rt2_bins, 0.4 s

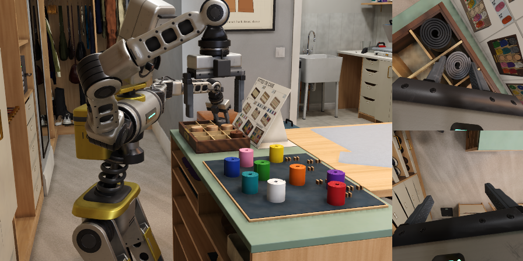R 378 -413 391, 0 0 -100, 81 59 0, 110. L 233 824 75, 17 40 -90, 92 -39 0, 49. Base. Camera 532 -1431 602, -18 95 -24, 98 19 -1

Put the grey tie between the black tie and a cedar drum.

0 128 128 128 128 128 128 0 128 128 127 128 128 128 100 128 128 128
